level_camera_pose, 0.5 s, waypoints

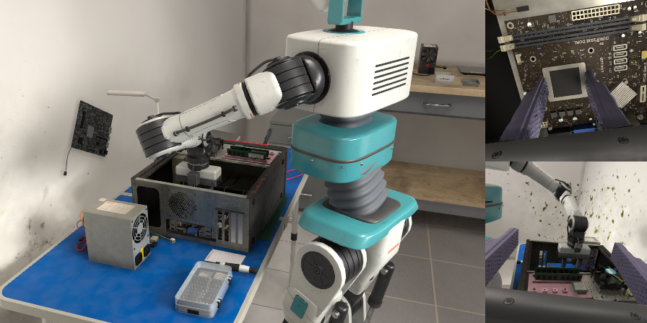R 121 385 1605, -49 0 -87, -87 0 49, 128. L -123 705 1287, 0 100 -1, 94 0 -33, 50. Base. Camera 739, 0 38 93, 100 -1 0
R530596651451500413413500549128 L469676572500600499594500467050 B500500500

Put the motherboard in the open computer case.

L469675572501600499595499467040
